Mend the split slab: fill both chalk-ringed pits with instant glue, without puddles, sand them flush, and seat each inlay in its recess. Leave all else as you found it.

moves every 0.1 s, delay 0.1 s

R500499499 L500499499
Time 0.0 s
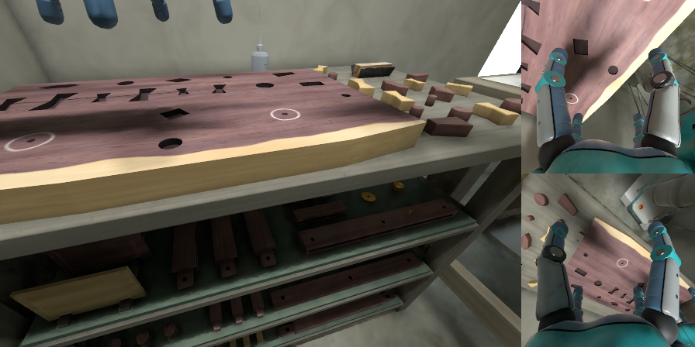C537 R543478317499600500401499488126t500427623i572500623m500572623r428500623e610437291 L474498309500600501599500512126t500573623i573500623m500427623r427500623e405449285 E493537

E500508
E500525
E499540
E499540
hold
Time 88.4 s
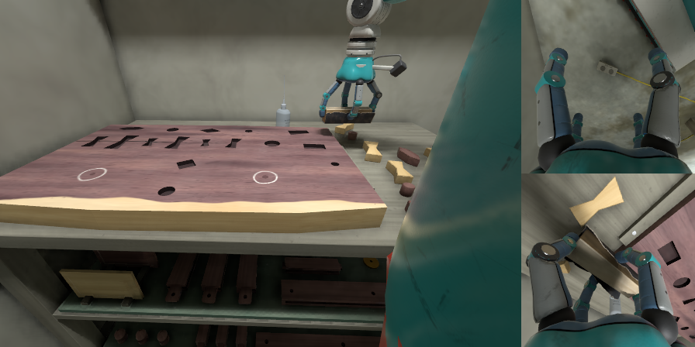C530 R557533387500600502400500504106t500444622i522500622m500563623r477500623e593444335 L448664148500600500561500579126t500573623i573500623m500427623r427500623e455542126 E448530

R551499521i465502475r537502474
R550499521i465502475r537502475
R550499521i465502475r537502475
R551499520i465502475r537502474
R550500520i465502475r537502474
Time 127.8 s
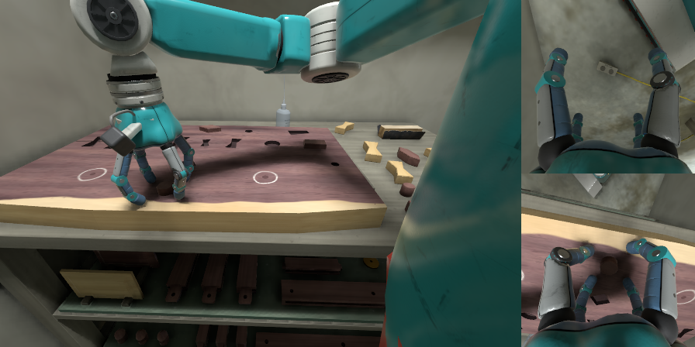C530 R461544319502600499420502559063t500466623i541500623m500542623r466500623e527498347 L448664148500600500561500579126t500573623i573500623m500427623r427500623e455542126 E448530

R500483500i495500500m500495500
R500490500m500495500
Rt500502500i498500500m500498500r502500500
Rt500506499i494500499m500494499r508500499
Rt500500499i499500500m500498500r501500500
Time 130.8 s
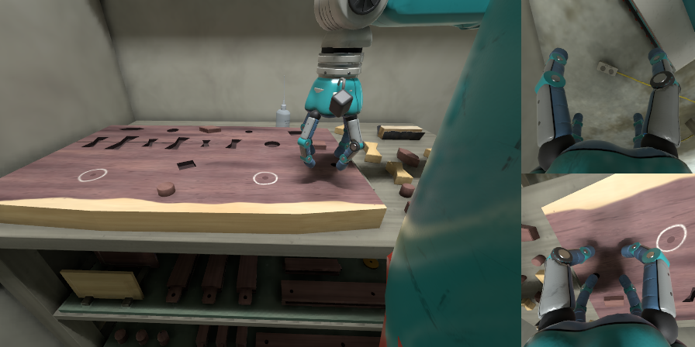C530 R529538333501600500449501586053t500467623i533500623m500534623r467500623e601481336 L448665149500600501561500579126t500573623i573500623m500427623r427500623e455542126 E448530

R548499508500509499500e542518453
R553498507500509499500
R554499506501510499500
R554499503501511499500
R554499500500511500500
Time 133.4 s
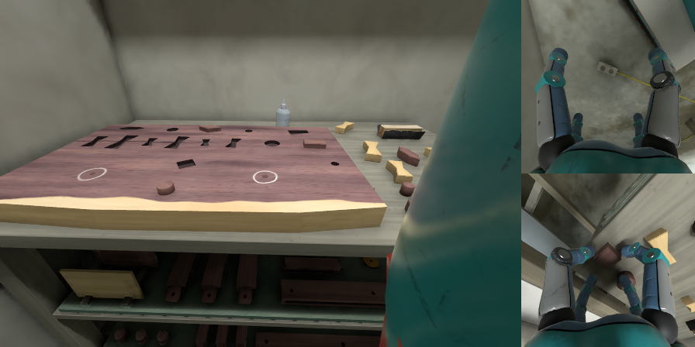C530 R620548308500600500503500600053t500467623i533500623m500534623r467500623e617506237 L448664148500600500561500579126t500573623i573500623m500427623r427500623e455542126 E448530

R499513500t500505500i495500500m500496500r504500500
R500511500t500505500i495500500m500496500r504500500
R500506500t500505500i495500500m500496500r504500500
Rt500505500i495500500m500496500r504500500
Rt500505500i495500500m500496500r504500500
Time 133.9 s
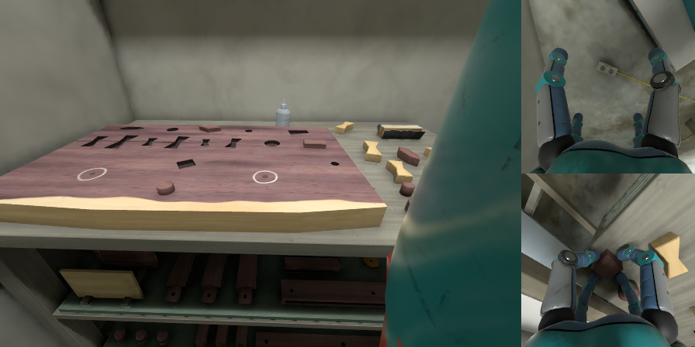C530 R620554308501600500505500600039t500475623i525500623m500528623r473500623e616508237 L448664149500600501561500579126t500573623i573500623m500427623r427500623e455542126 E448530

R500499500t500505500i495500500m500496500r504500500
Rt500505500i495500500m500496500r504500500
Rt500505500i495500500m500496500r504500500
Rt500501500i495500500m500501500r505500500
Rt500503498i496500498m500496498r504500498
Rt500506496i491500495m500491496r509500496
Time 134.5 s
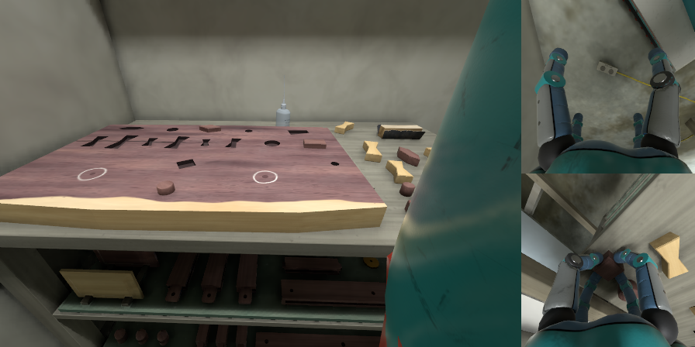C530 R620554308501600500505500600030t500481624i520500624m500524623r477500624e616508237 L448664149500600501561500579126t500573623i573500623m500427623r427500623e455542126 E448530

Rt500510495i487500493m500485494r513500494
Rm500487495
hold
R500496500
R500483500
R498468501
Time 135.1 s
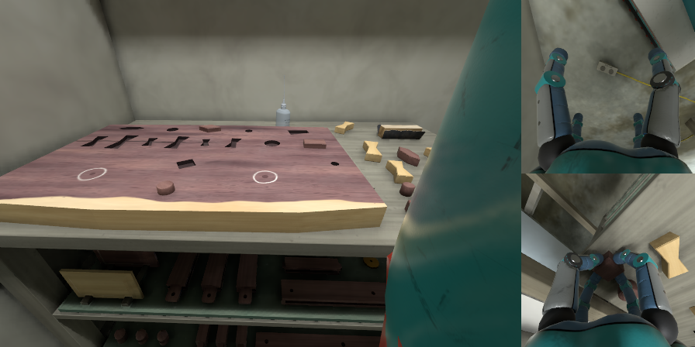C530 R620553308501600500505500600027t500482622i519500622m500523622r478500623e616508237 L448664149500600500561500579126t500573623i573500623m500427623r427500623e455542126 E448530

R492459506
R484458513500499500500
R472471523500497501500
R463487531500495501500e513507545
R458496533500494500500e510509551
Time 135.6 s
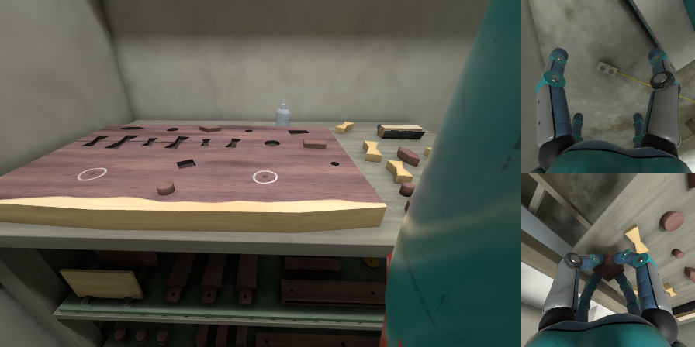C530 R612535314500600500503500600027t500482622i519500622m500523622r478500623e624501245 L448664149500600501561500579126t500573623i573500623m500427623r427500623e455542126 E448530

R457499532500495500500e512496550
R455499528500496500500e510491551
R452499524500496500500e507488553
R450500520500496501500e502489554
R449500516500496501500e498485555
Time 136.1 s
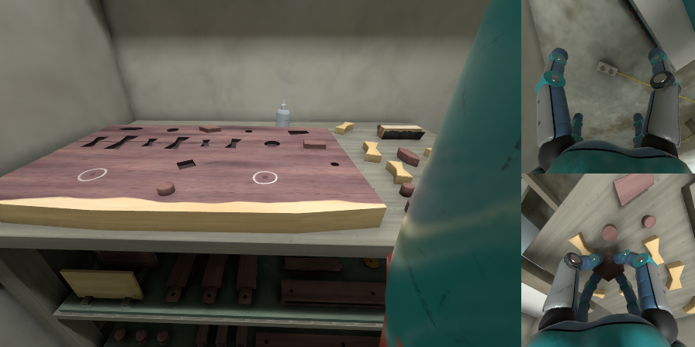C530 R588535330501600500493500600027t500482622i519500622m500523622r478500623e629500274 L448664149500600501561500579126t500573623i573500623m500427623r427500623e455542126 E448530

R448499513500495501500e491489557
R448499511501494500500e487485558
R447499509500493501500e482479559
R447499508500494501500e476480558
R447500507500495501500e467492555
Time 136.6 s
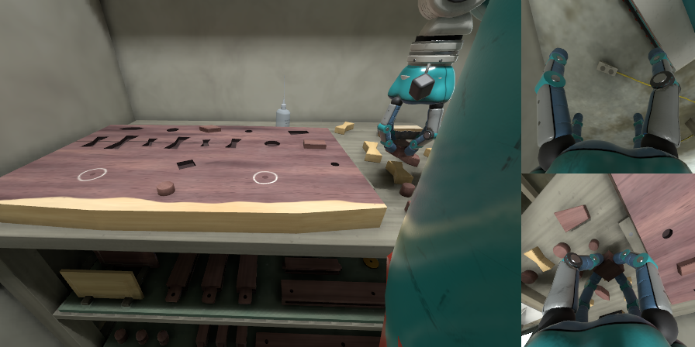C530 R559535337501600499483501598027t500482622i519500622m500523622r478500623e623491307 L448664148500600500561500579126t500573623i573500623m500427623r427500623e455542126 E448530

R447500505500494501500e462495551
R449499504500495501500e458490547
R451498504500495501500e459483542
R454498504500496501500e457487536
R458499504500497501500e460506527
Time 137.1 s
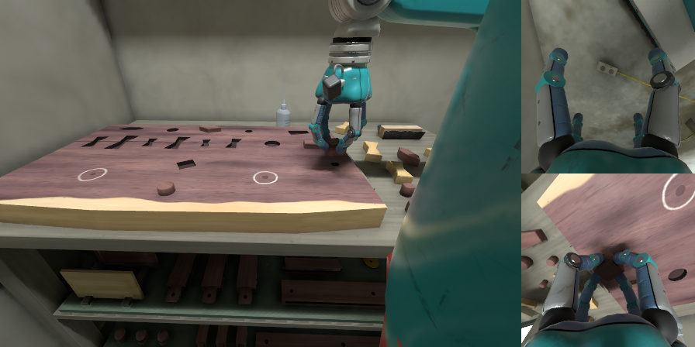C530 R530535340501600499473501596027t500482622i519500622m500523622r478500623e602483335 L448664148500600500561500579126t500573623i573500623m500427623r427500623e455542126 E448530

R457500503500496501500
R452500502500495501500
R447499503500495501500e445518519
R446498503500495500500e444509517
R446498503500495500500e445504513
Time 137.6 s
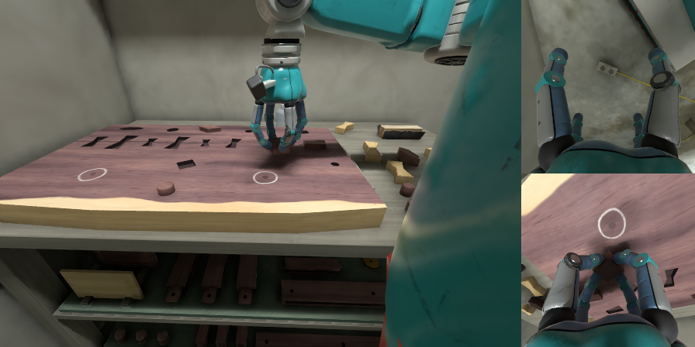C530 R505535341501600499466501594027t500482622i519500622m500523622r478500623e576492348 L448664148500600500561500579126t500573623i573500623m500427623r427500623e455542126 E448530

R446499503500495501500e447501509
R446499504500495501500e447499505
R447499503500495501500e448500501
R450499503501495501500
R459503503501496501500
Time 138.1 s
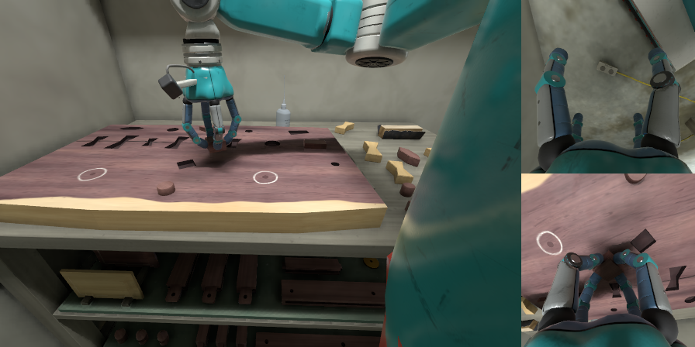C530 R475535343501600499457501590027t500482622i519500622m500523622r478500623e546492352 L449664148500600500561500579126t500573623i573500623m500427623r427500623e455542126 E448530

R471505501500497501500
R486503500
R497500500
hold
Rt500508497r513500494
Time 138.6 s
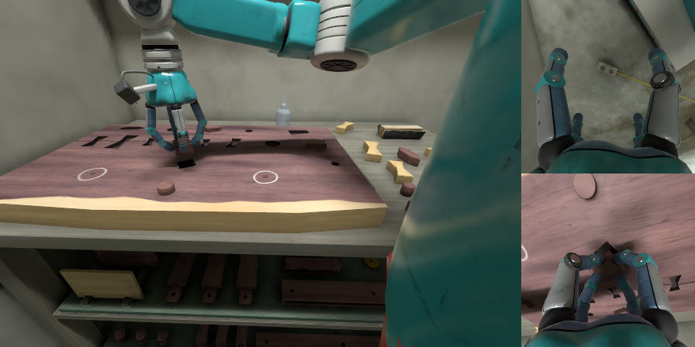C530 R461537344500600499453501588027t500482622i519500622m500523622r478500623e533494350 L448664148500600500561500579126t500573623i573500623m500427623r427500623e455542126 E448530

hold
hold
R501506496501500500500
R501513493502499499500
R501514494
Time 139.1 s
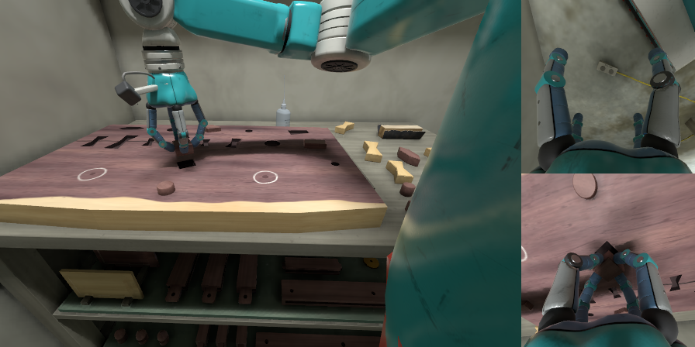C530 R461538343500600500453500588027t500482623i519500622m500523622r478500622e533494350 L448664148500600500561500579126t500573623i573500623m500427623r427500623e455542126 E448530

R501510498
R501507502
R501505504
R501504502
R501504500
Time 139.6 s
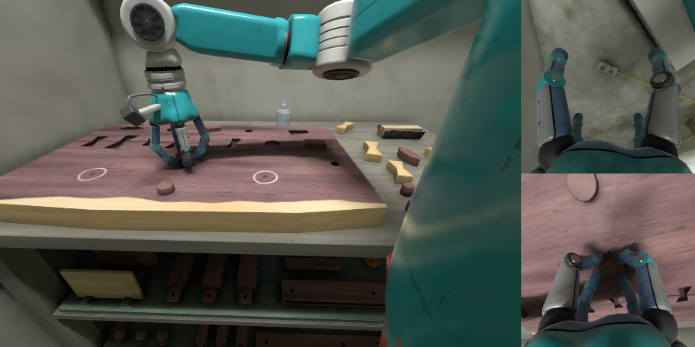C530 R462544343501600501452500588027t500482623i519500622m500522622r478500622e533497349 L448664148500600500561500579126t500573623i573500623m500427623r427500623e455542126 E448530

R501503499
hold
hold
R500502500t500504498i494500497m500494498r507500497
Rt500499500i499500500m500499500r501500500
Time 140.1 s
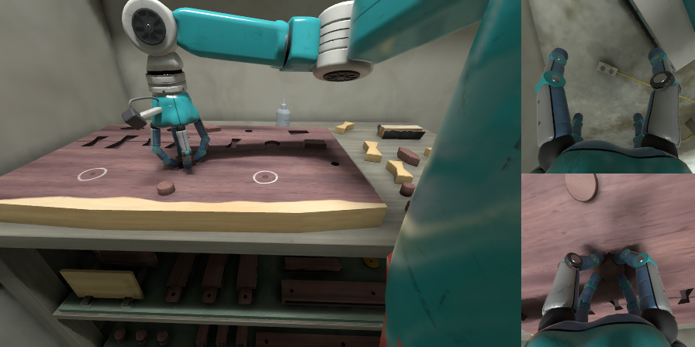C530 R462545343501600501452500588027t500482623i519500622m500523622r478500622e534497349 L448664148500600500561500579126t500573623i573500623m500427623r427500623e455542126 E448530

Rt500498500i502500500m500501500r499500500
R500501500t500497500i503500500m500502500r497500500
R501500499t500496501i504500501m500504500r497500500
R501498499t500489501i510500501m500509500r492500500
R500492500t500481501i518500501m500517500r488500500
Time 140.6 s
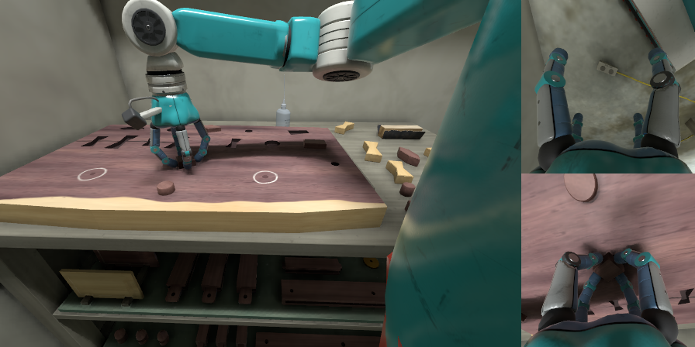C530 R462545343501600501452500588031t500480622i521500622m500525622r475500623e533497349 L448664149500600500561500579126t500573623i573500623m500427623r427500623e455542126 E448530

R500485500t500480500i519500500m500511500r491500500
R500482499t500491499i510500500m500504500
R500484499t500499500i502500500r498500500
R500490500t500503500
hold
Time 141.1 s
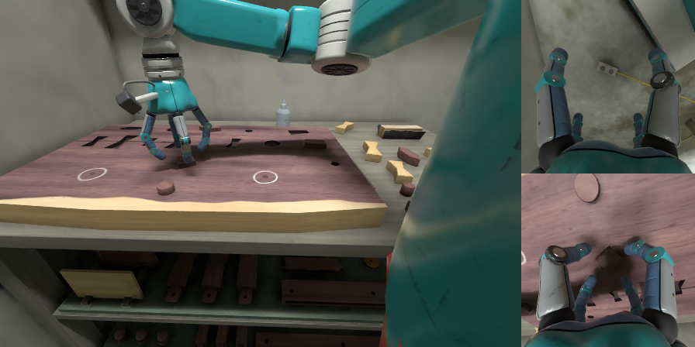C530 R462539343501600501452500588061t500462623i538500623m500537623r465500623e533495349 L448664148500600500561500579126t500573623i573500623m500427623r427500623e455542126 E448530

hold
Rt500501500
hold
Re500509497
Re498518493
Re496523490
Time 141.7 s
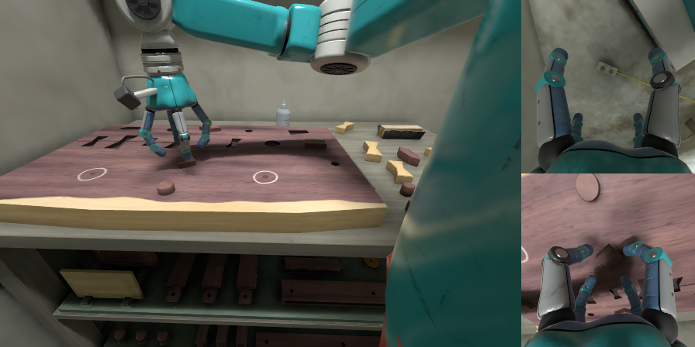C530 R462538343501600501452500588058t500464623i536500623m500536623r465500623e533496349 L448664148500600500561500579126t500573623i573500623m500427623r427500623e455542126 E448530

R500498500e495524488
Re495522488
hold
hold
hold
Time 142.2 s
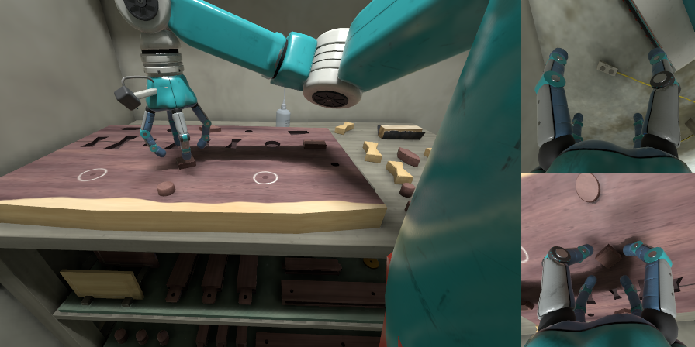C530 R462538343501600501452500588058t500464623i536500623m500536623r465500623e531507344 L449665148500600500561500579126t500573623i573500623m500427623r427500623e455542126 E448530

R512499500
R526499500e528494510
R540499501e544482516
R549498501500499500500e553479514
R553498500499499500500e556485507
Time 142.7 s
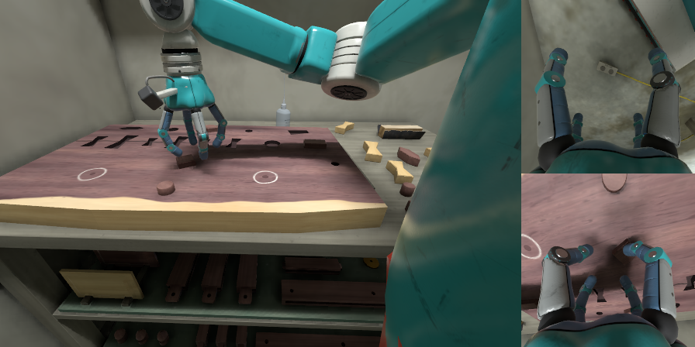C530 R472538343501600502452499588058t500464623i536500623m500536623r465500623e542503348 L449664148500600500561500579126t500573623i573500623m500427623r427500623e455542126 E448530

R554499500499499500500
R554499501
R554499501500499500500
R554499501499499500500
R553499501
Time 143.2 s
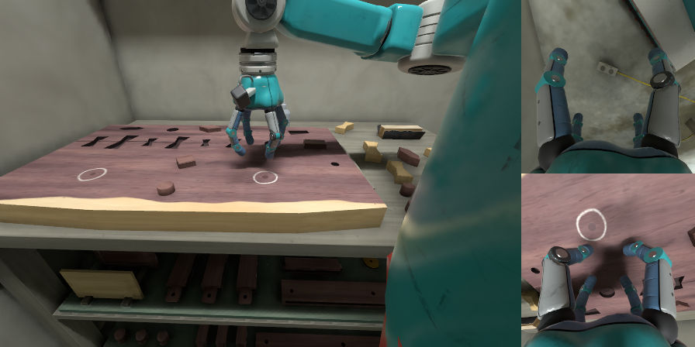C530 R501538344500600501450499587058t500464623i536500623m500536623r465500623e573494348 L448664148500600500561500579126t500573623i573500623m500427623r427500623e455542126 E448530

R547498501500499499500
R540498501500499499500
R536499501e531466483
R533500499499499500500e529482480 Le500500502
R532500499e530503478
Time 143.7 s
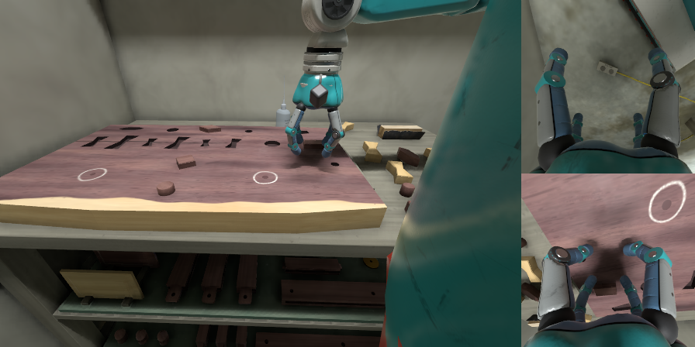C530 R526538345500600501449499586058t500464623i536500623m500536623r465500623e597474339 L448665148500600500561500579126t500573623i573500623m500427623r427500623e455542126 E448530

R532499499e530521474
R538499499500499499500e533527467
R547499498
R553499496500499500500
R554498494
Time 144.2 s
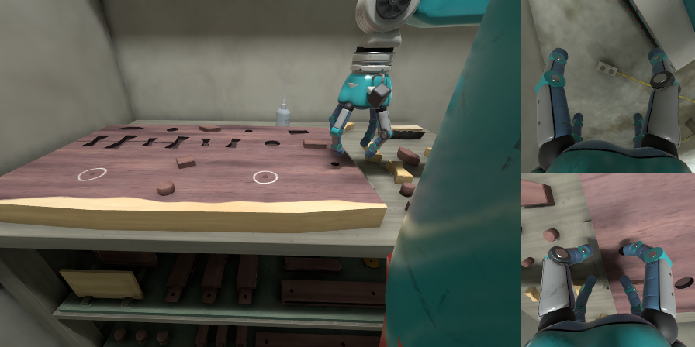C530 R547538344500600500448500585058t500464623i536500623m500536623r465500623e616482322 L448664148500600500561500579126t500573623i573500623m500427623r427500623e455542126 E448530

R553498491500499499500
R552499489e522510445
R551499485e516518441
R549499480e511516440
R546499475500499499500e505515440
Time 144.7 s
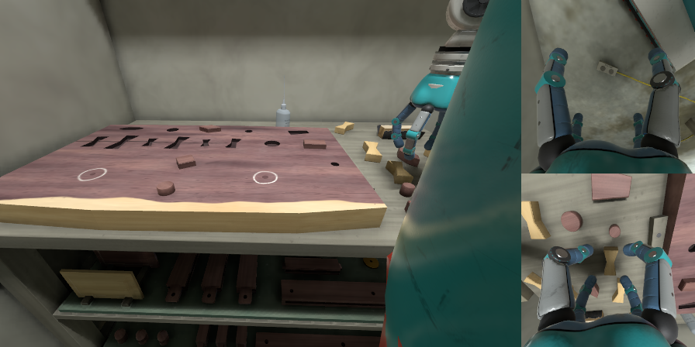C530 R576538339500600500447499585058t500464623i536500623m500536623r465500623e630489290 L448664148500600500561500579126t500573623i573500623m500427623r427500623e455542126 E448530

R543499470e500511440
R539504470500499500500e494514442
R535511473499499500500e490515450
R524518481e490512464
R513523490e490515480
